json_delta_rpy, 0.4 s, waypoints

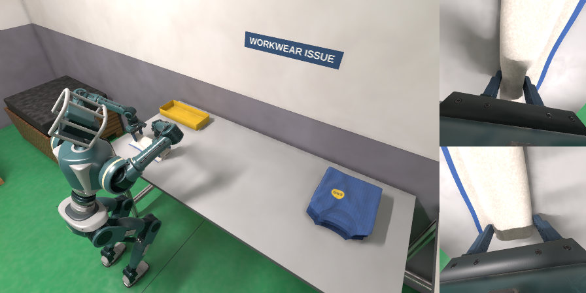R 439 -76 831, 2 -1 -100, 100 -1 2, 85. L 437 162 831, 5 0 -100, -100 0 -5, 44. Base. Camera -340 -1067 1923, 62 43 -66, 58 -82 0

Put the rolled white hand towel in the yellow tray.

{"right": {"position": {"x": 0.8, "y": -0.2, "z": 5.7}, "rotation": {"roll": -0.3, "pitch": 0.4, "yaw": -0.1}, "grip": 0.72}, "left": {"position": {"x": 0.0, "y": -0.2, "z": 5.8}, "rotation": {"roll": 0.1, "pitch": 0.2, "yaw": 0.0}, "grip": 0.23}, "base": {"forward": 0.8, "left": 0.2, "turn_left": 0.0}}
